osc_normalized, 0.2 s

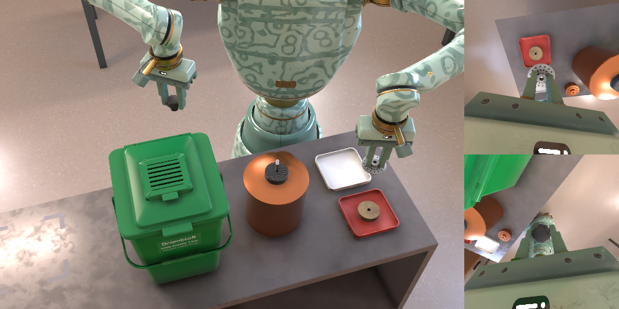R 423 -269 274, 0 1 -100, -31 -95 0, 32. L 530 191 214, 1 -2 -100, 0 -100 2, 19. Base. Camera 1278 -60 1131, -63 -6 -77, -6 100 -2

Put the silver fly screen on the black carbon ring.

[0.000, 0.000, 0.000, 0.000, 0.000, 0.000, 0.60, 0.012, -0.249, 0.130, 0.011, 0.003, -0.001, 0.77, 0.000, 0.000, 0.000]
